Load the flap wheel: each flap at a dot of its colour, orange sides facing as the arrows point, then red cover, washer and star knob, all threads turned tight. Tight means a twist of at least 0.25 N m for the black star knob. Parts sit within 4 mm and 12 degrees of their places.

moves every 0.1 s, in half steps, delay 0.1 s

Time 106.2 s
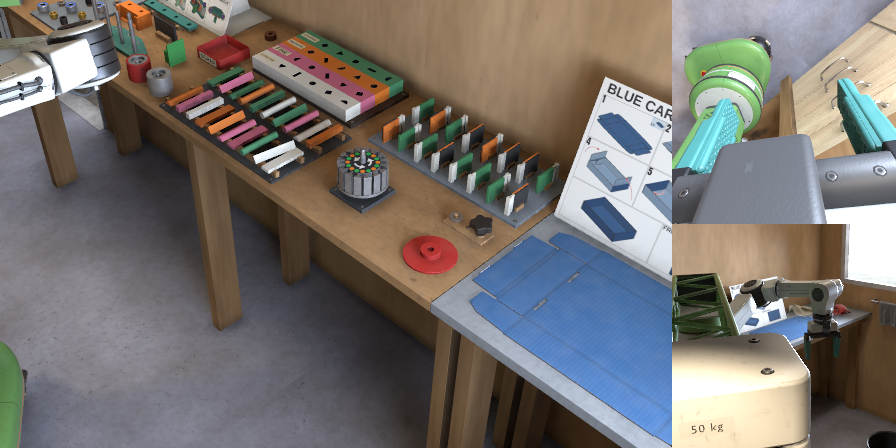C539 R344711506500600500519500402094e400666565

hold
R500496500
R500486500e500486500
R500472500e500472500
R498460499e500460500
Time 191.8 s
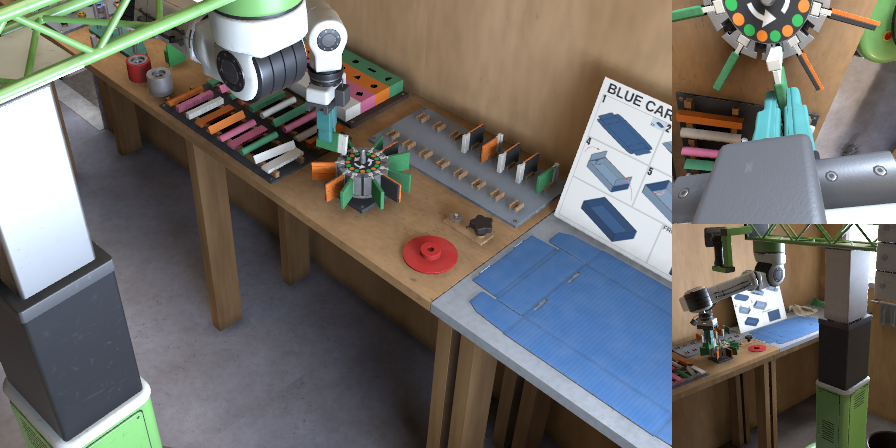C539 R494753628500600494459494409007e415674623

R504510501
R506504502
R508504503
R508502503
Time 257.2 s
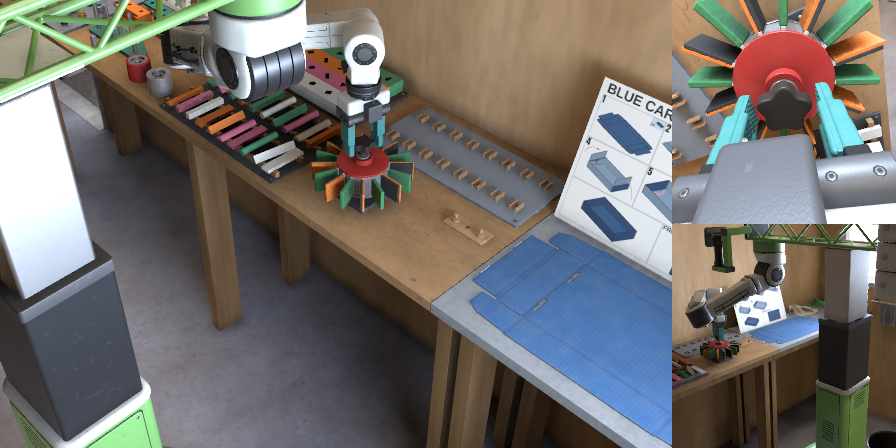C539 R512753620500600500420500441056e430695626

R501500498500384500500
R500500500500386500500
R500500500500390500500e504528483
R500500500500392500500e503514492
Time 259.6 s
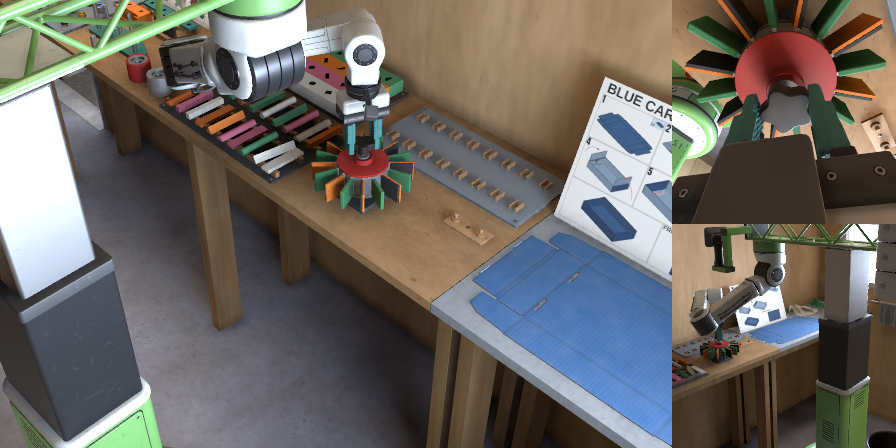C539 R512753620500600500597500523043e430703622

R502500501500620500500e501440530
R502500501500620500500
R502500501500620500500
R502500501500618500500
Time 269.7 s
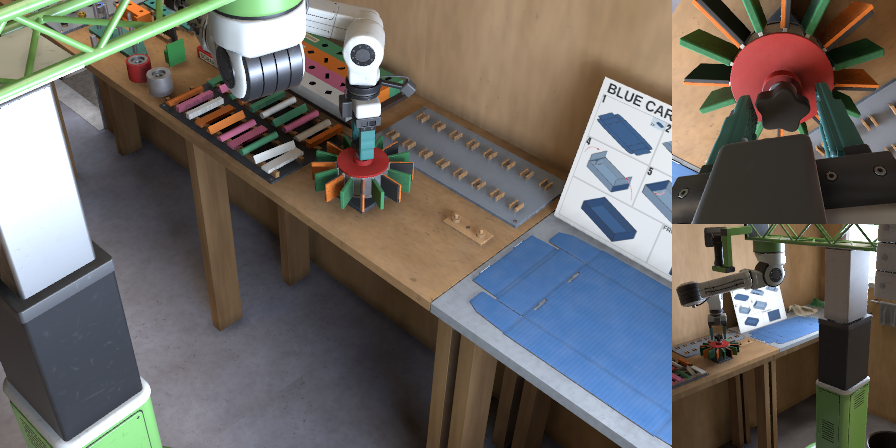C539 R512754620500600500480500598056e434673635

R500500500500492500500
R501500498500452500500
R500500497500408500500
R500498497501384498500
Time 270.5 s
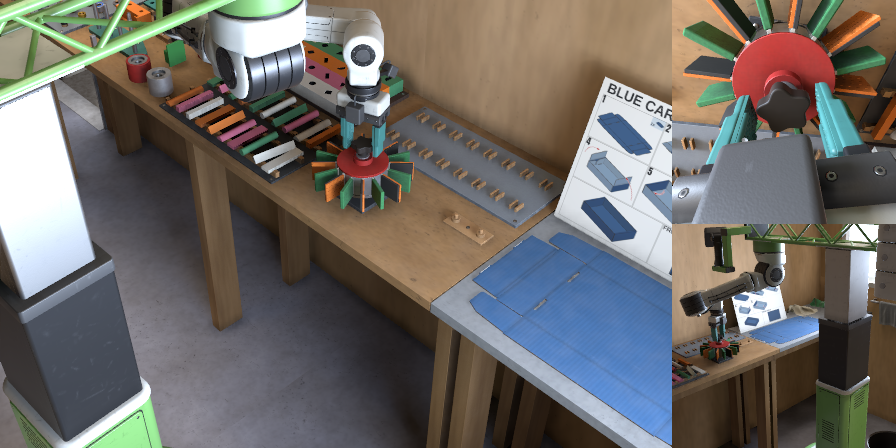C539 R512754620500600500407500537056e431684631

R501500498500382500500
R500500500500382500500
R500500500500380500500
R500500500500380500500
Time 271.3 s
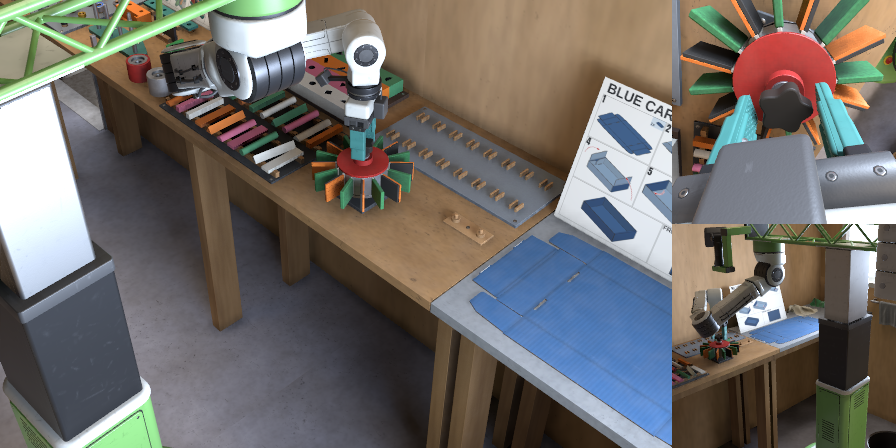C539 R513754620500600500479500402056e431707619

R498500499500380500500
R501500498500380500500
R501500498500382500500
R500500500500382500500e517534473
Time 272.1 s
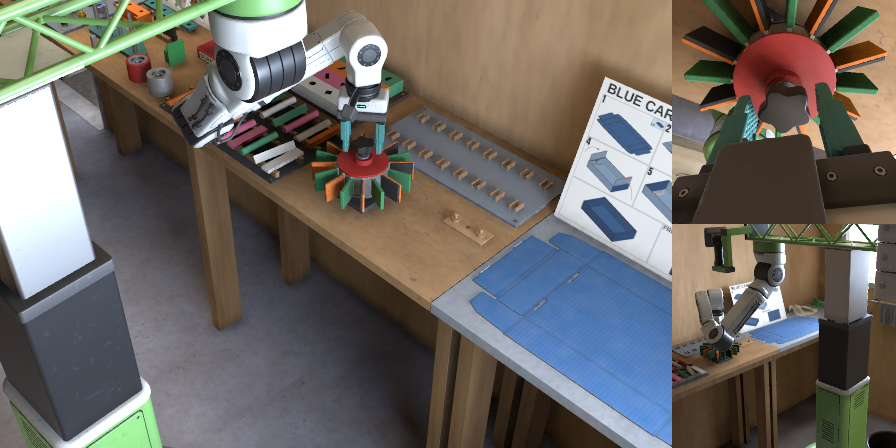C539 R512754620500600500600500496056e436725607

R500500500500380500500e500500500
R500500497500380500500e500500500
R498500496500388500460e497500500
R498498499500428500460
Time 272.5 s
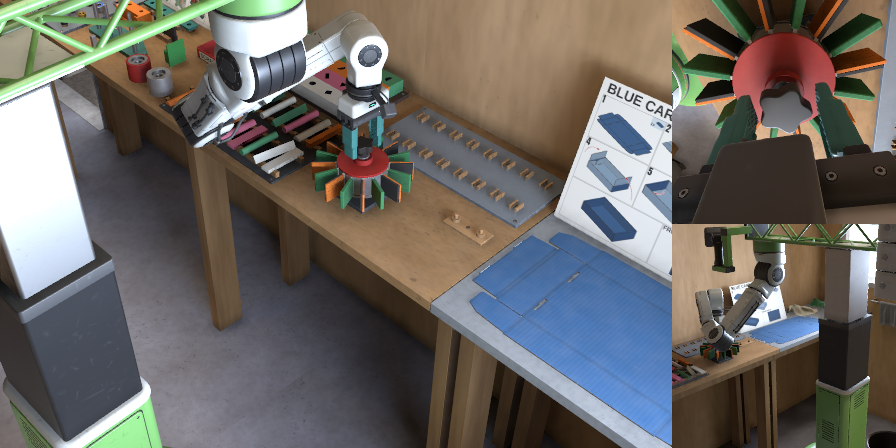C539 R512754620500600500568500573056e436724607

R500498500500472500460e498500499
hold
hold
R500500500500500500460
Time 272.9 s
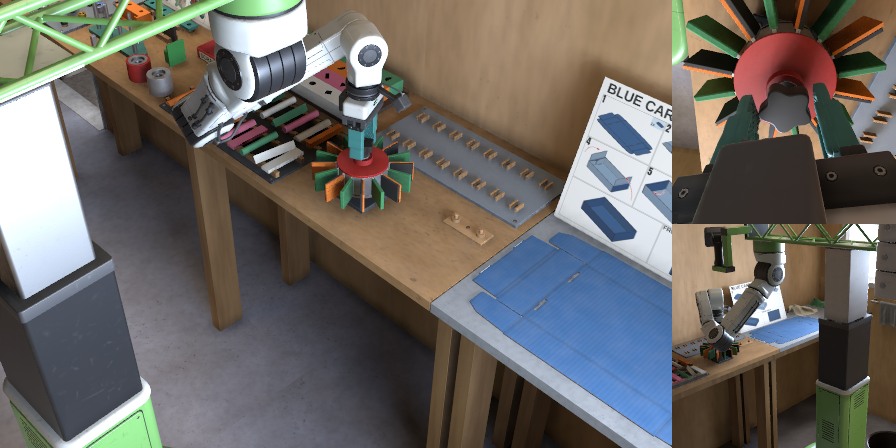C539 R512753620499600500541500591048e436724607

R500500500500500500490
R500500500501500498490
R500500500500508500490
R500500500500550500500
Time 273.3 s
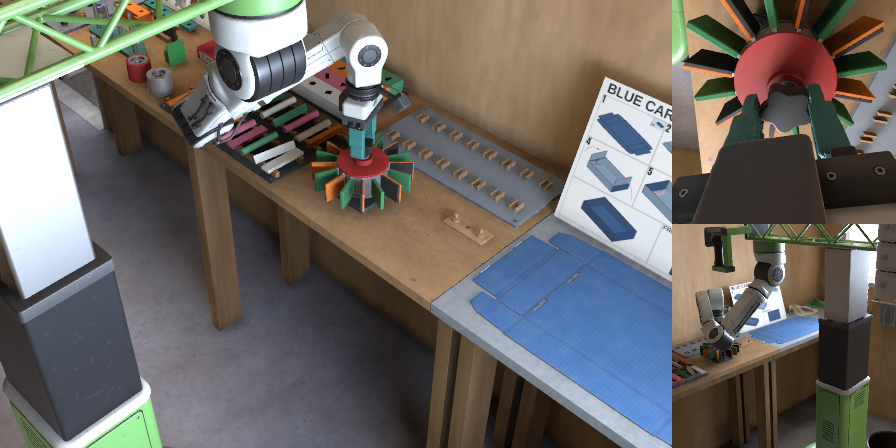C539 R512754619500600500542500591043e436724607

R499500502500594500500e477450540
R499500502500614500500
R499500502500618500500
R499500502500620500500e486436541
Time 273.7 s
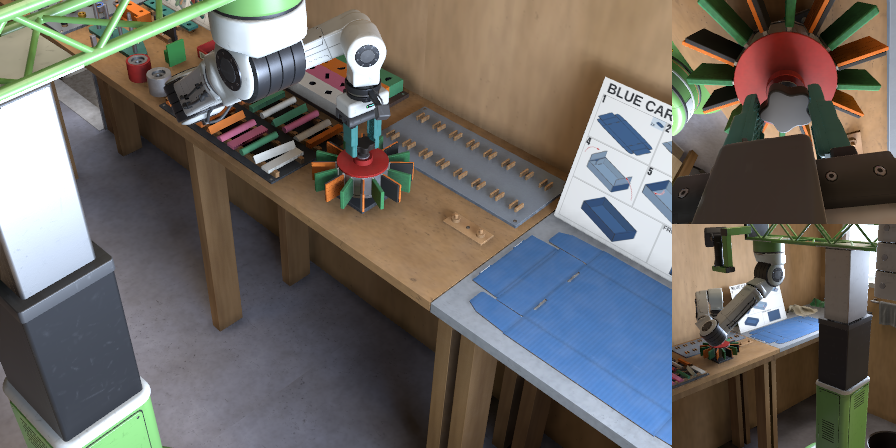C539 R512754620500600500588500547043e432716613

R499500502500620500500
R500500503500620500500
R502500501500620500500e498438535
R502500501500618500500
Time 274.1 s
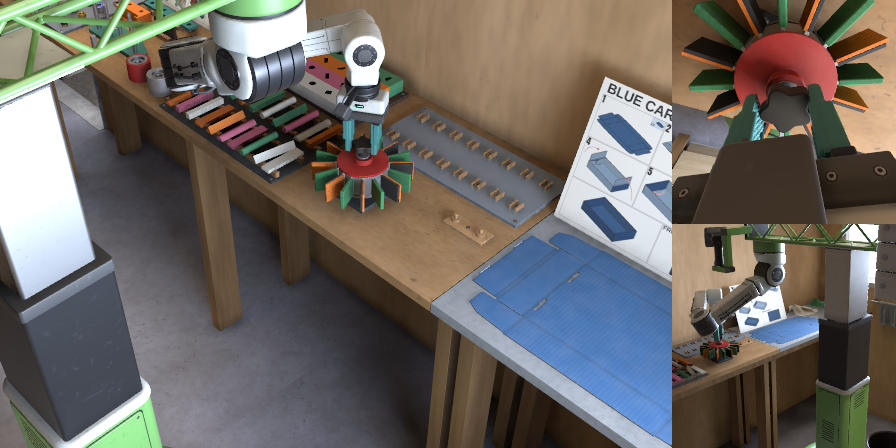C539 R512754620500600500593500462043e430704621

R502500501500618500500
R502500501500620500500
R502500501500620500500e508444527
R502500501500620500500
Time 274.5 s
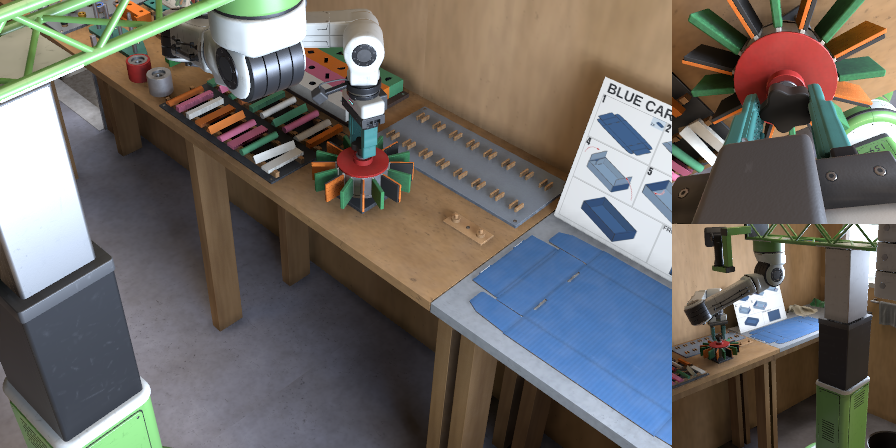C539 R512754620500600500531500405043e430692627

R502500501500620500500
R500500500500620500500
R501500498500618500500e512452518
R501500498500616500500
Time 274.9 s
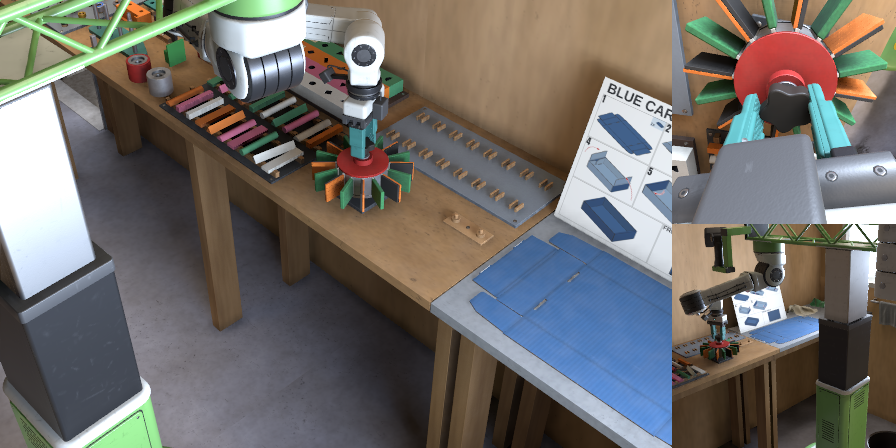C539 R513754620500600500447500415043e432681632

R501500498500616500500e510474510
R500500500500614500500e503494502
R500500500500614500500e502498501
R500500500500614500500e498504499
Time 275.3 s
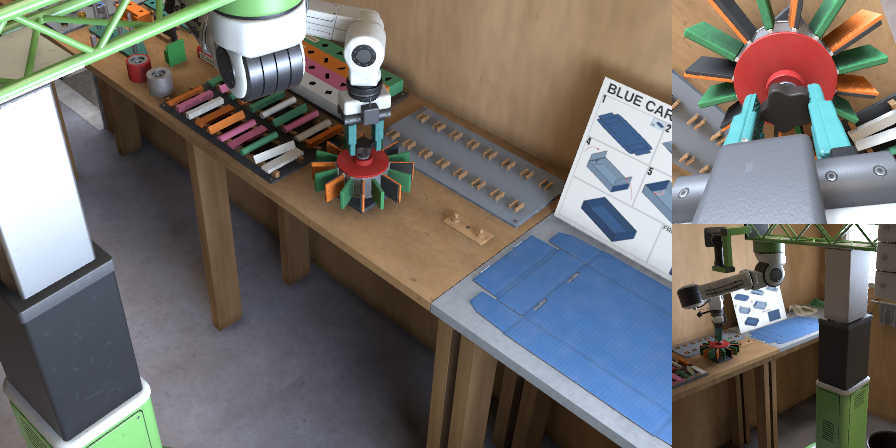C539 R513754620500600500402500482043e434675634

R500500500500614500500
R500500500501614498500e498500499
R498500499501614498500e498498499
R498500499500614500500e497498500
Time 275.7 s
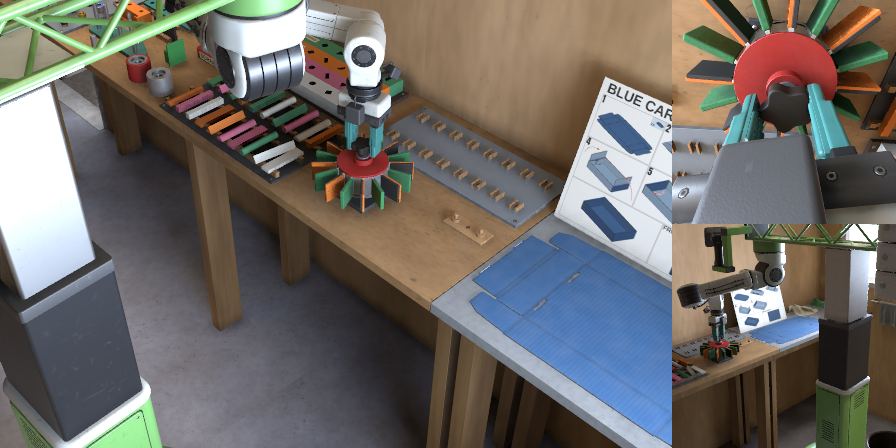C539 R513754620500600500420500560043e434674634

R498500499500614500500e500498500
R500500500500588500500
R500500500500544500500
R500500500500514500500
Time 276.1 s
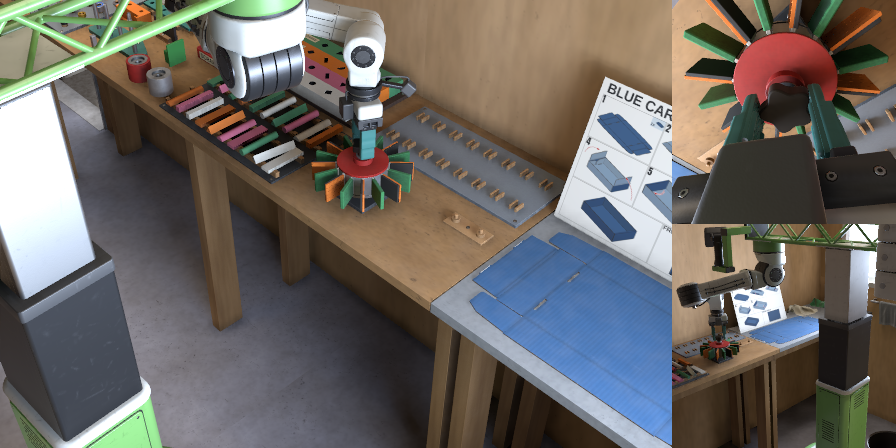C539 R513754619500600500477500597043e434674635

hold
hold
R500500500500498500513
hold
hold
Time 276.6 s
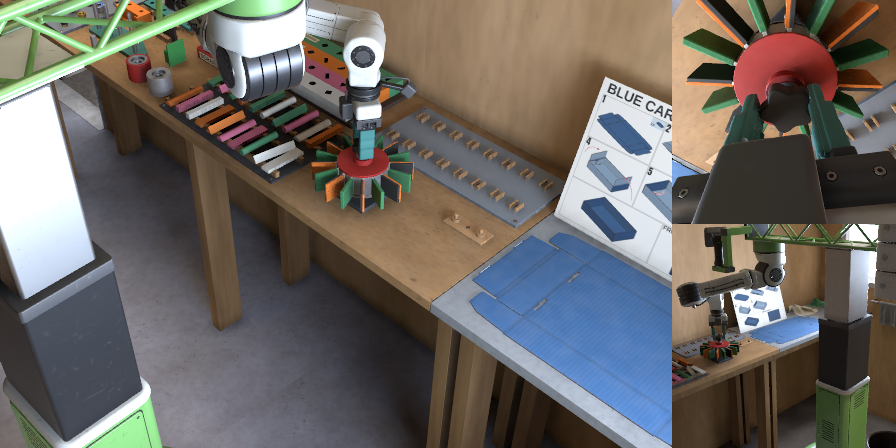C539 R513754619500600500480500598043e435673635

hold
hold
hold
R500500500500492500500
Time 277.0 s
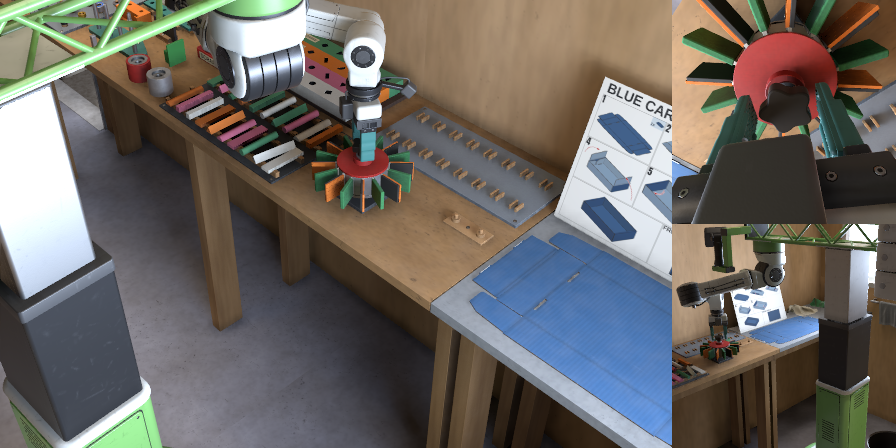C539 R513754619500600500479500598056e435673635

R499500502500452500500
R499498502500408500500
R500498500501384498500
R500500500500380500500
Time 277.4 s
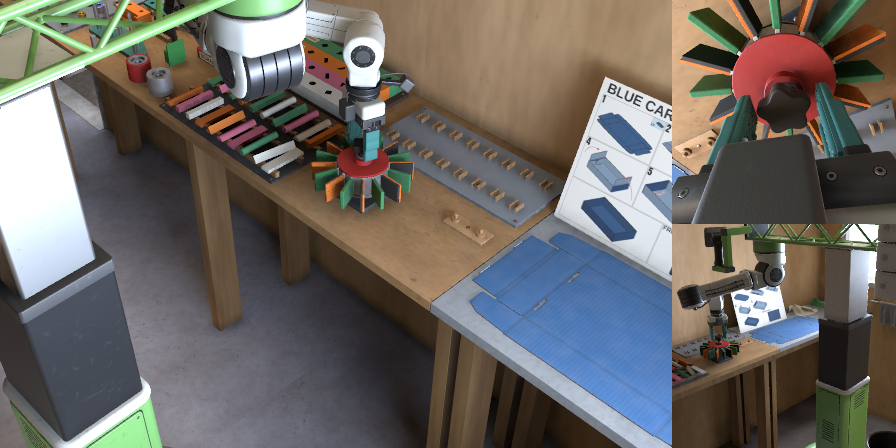C539 R512754620500600500448500585056e433677634

R499500502500380500500
R500500500500380500500
R500500500500378500500
R500500500500378500500
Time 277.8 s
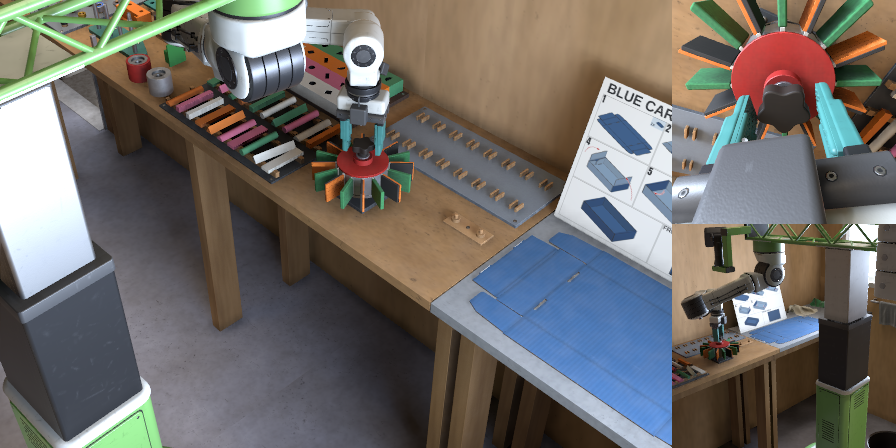C539 R512754620500600500401500515056e431687629

R500500500502380501500
R501500498500380500500
R501500498500380500500
R500498500500380500500
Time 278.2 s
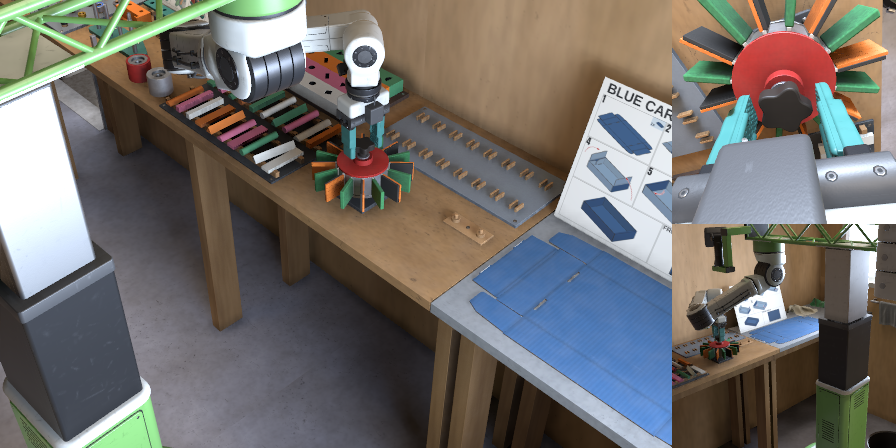C539 R513754620500600500426500433056e430698624

R500498500500380500500
R500500500500378500500
R500500500500378500500
R500500500500380500500
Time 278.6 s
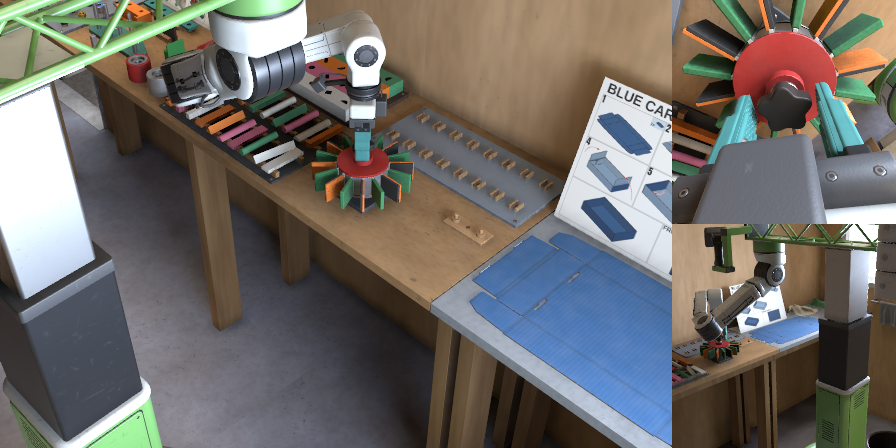C539 R512754620501600500504500400056e431711617

R500500500500380500500
R500500500499380502500e525552461
R501500498499380502500e517528480
R503500500500388500460e507506497
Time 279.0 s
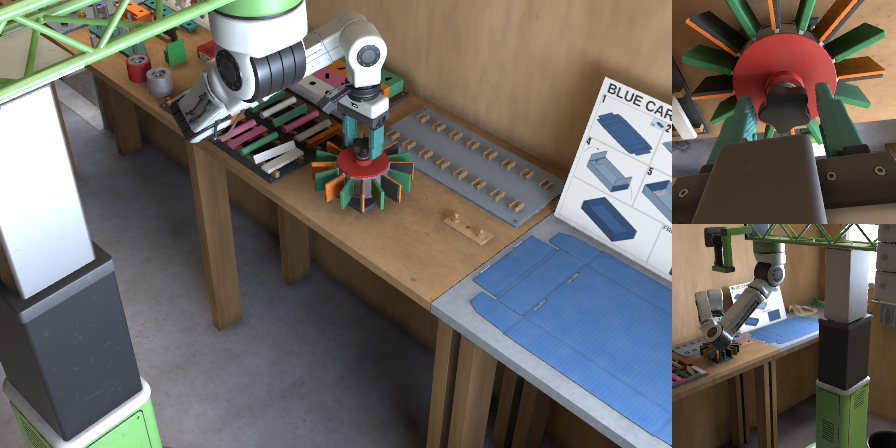C539 R512754620500600500580500440056e435724607

R503500500500428500460
R501500498500472500460
hold
hold
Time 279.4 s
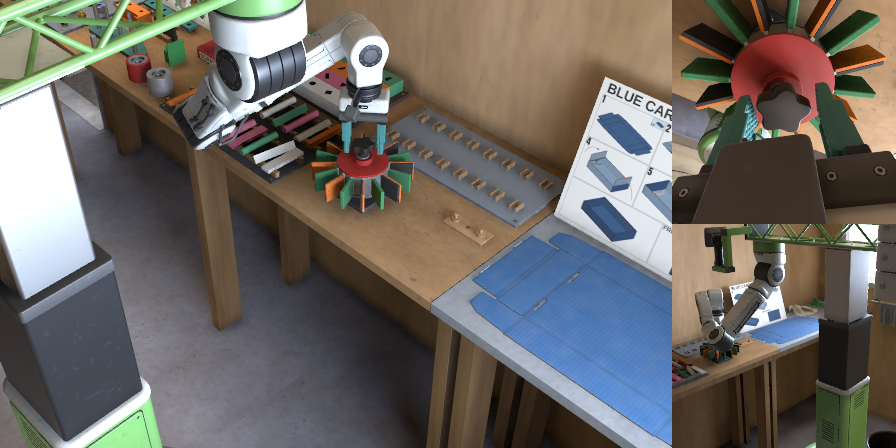C539 R513754620500600500599500489056e437725607

R500498500500500500460
R500498500500500500490
R500498500500500500490
R500498500500508500490
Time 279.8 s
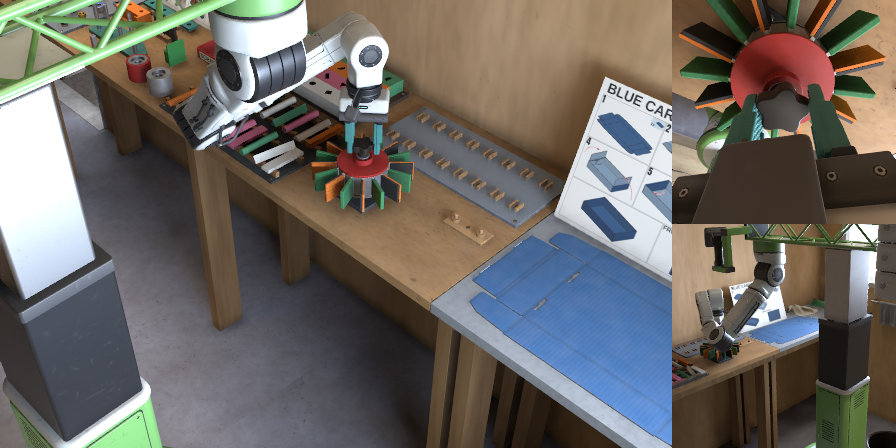C539 R513754620500600500599500490043e437726606

R500498500500550500500e484468526
R500498500500594500500
R498498499500616500500
R498498499500620500500
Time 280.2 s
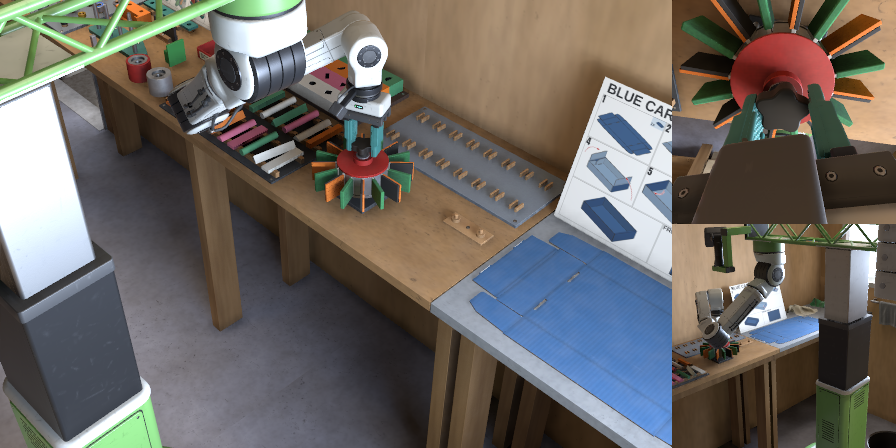C539 R513754620500600500585500448043e434720611

R498498499500622500500
R498498499500622500500
R498498499500622500500e490432539
R499498502500620500500
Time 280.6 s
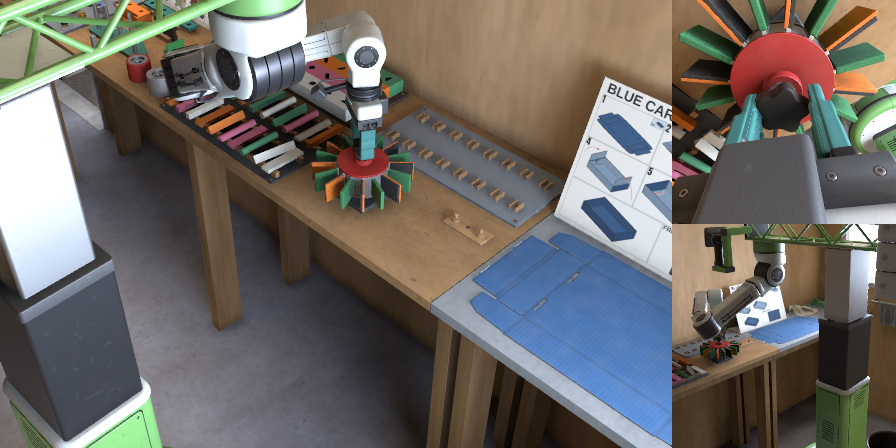C539 R512754619500600500514500401043e431707619

R499498502500620500500
R499498502500620500500
R499498502500622500500
R499498502500622500500
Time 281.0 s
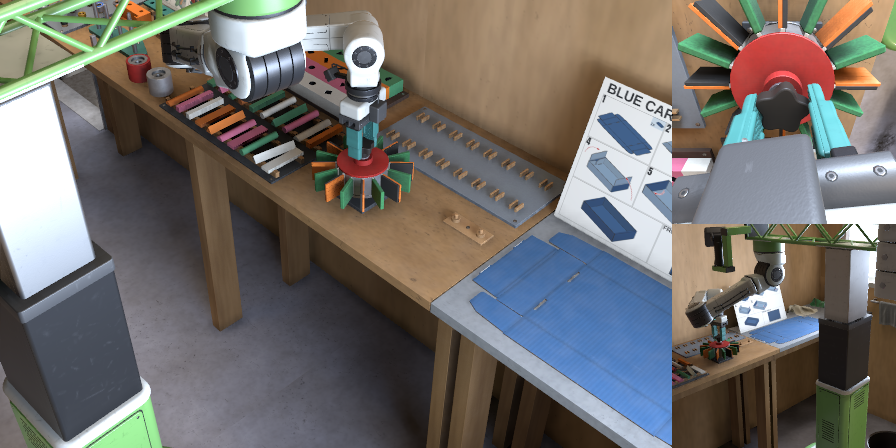C539 R512754620500600500433500426043e430694626

R499498502500620500500
R499498502500620500500
R499498502500620500500
R500498503500616500500
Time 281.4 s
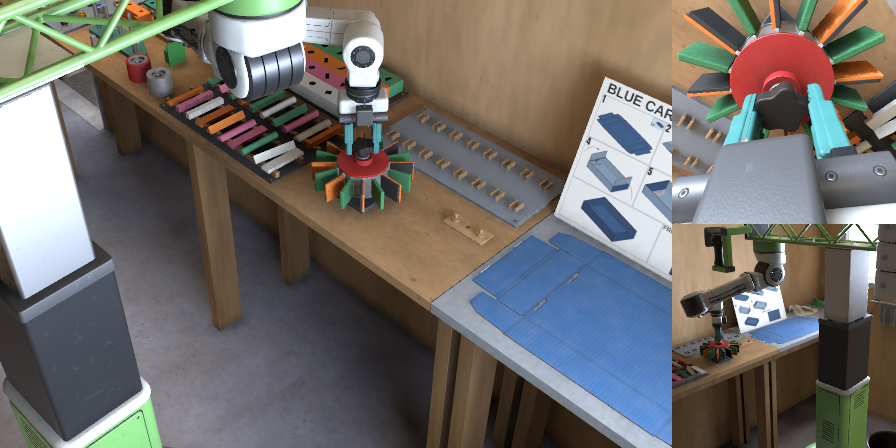C539 R512754620500600500400500504043e431684631

R502498501500592500500
R500498500501566498500e509472509
R500498500501548498500
R497498498500536500500
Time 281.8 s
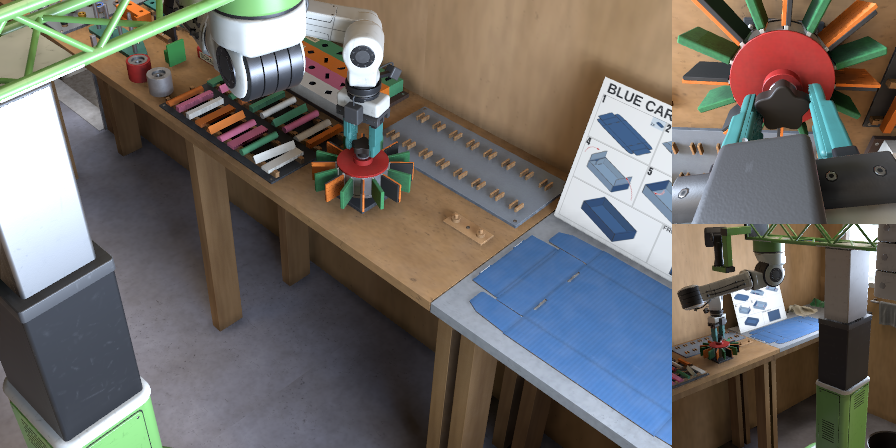C539 R513754620501600500419500558045e433676634

R497498500499522502500
hold
hold
R497500500502504501520
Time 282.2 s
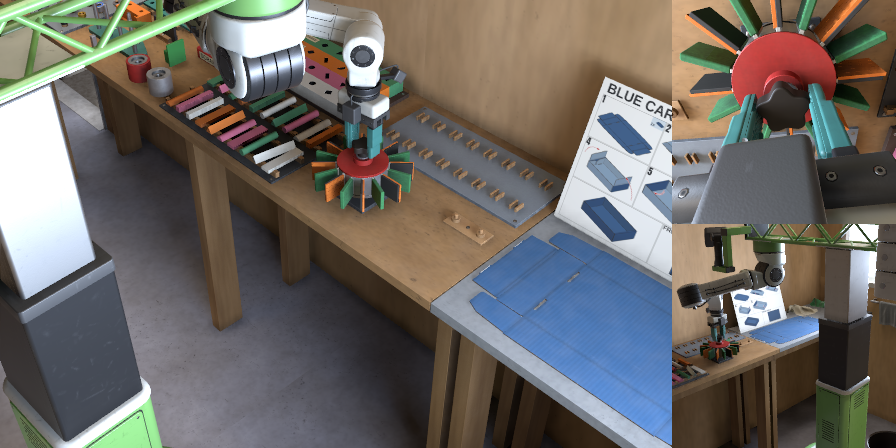C539 R513754620500600500426501567045e434674634

hold
hold
hold
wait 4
R500498500
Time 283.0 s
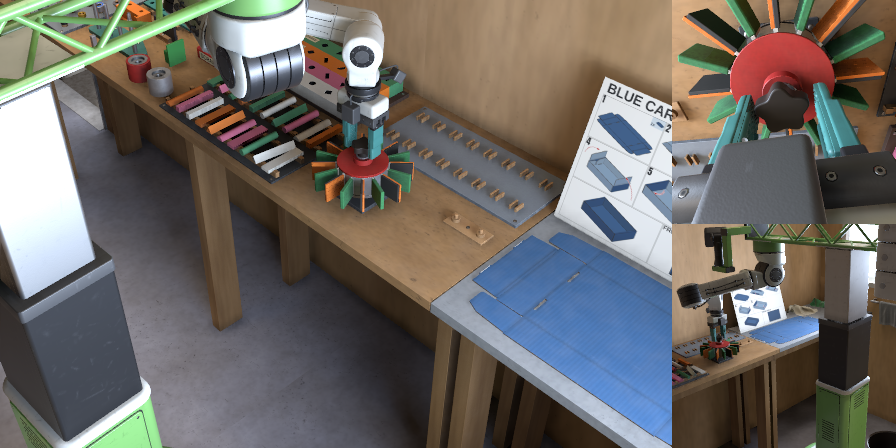C539 R512754620500600500426500568058e434674634

hold
R500496500500500500529
R500480500e492502497
R500456500e487506494
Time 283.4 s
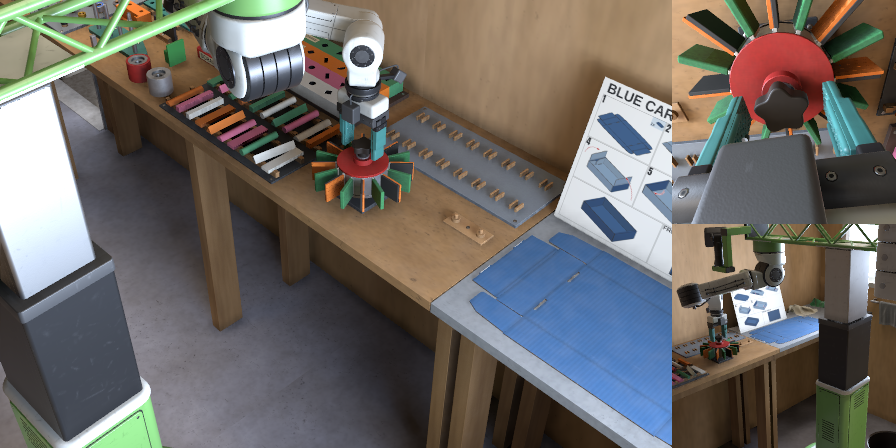C539 R512754620500600500427500568074e434674634

R501424498e486504492
R498400496e483500493
R488394489e483494493
R478404480e479490492
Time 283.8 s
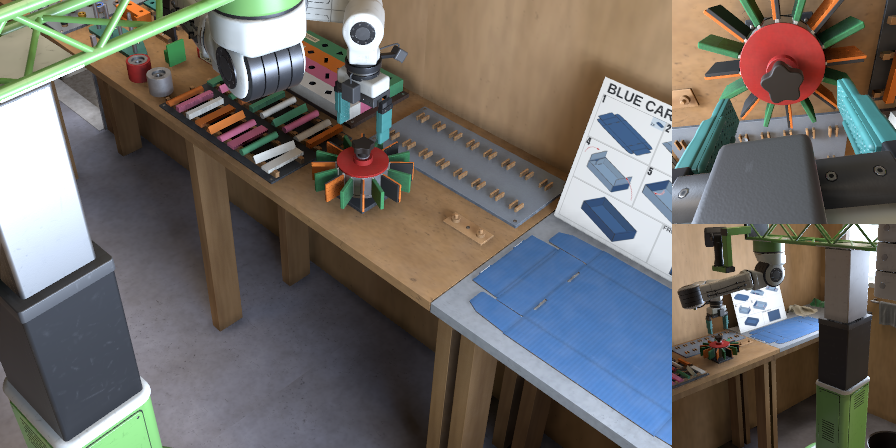C539 R512739620500600500427500568094e431674633

R473442476e475492490
R476480478
R485500487
hold
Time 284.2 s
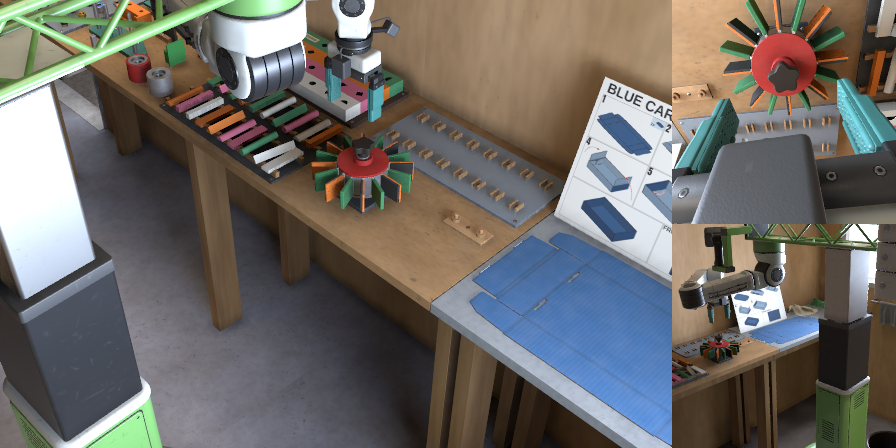C539 R507726616500600500427500568094e426673631

hold
hold
hold
hold
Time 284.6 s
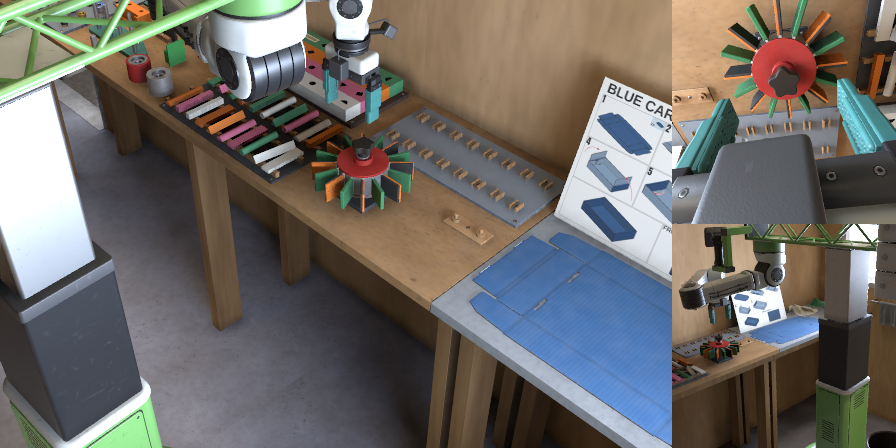C539 R507727615500600500427500568094e426673630

hold
hold
hold
hold
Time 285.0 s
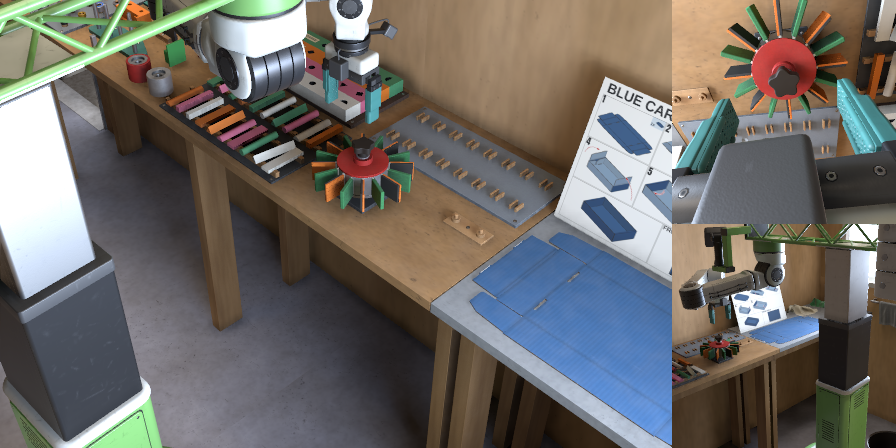C539 R507727615500600500427500568094e426673630

done
